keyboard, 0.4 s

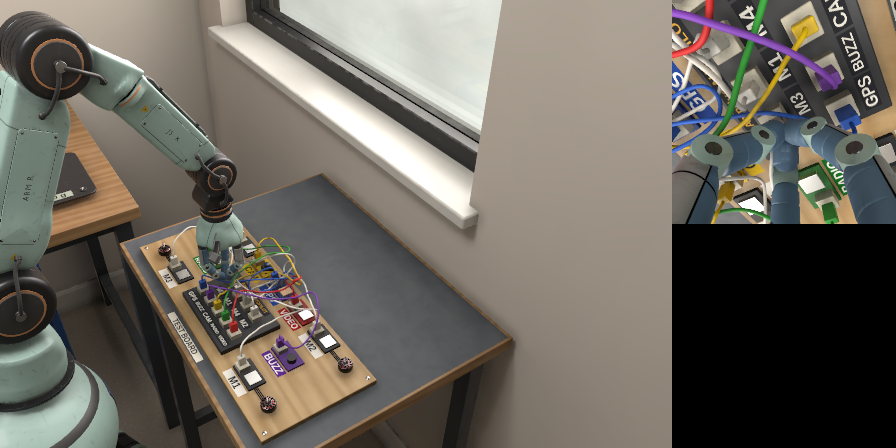R -224 864 960, 0 100 1, -89 0 45, 0, tips 0 -7 147, 7 3 147, -4 4 147. Base. Camera 934, 0 61 79, 100 0 0

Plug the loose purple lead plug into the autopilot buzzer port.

> a1 r9 z10 thumb 0 5 -3 index -6 -3 -4 middle 5 -3 -5
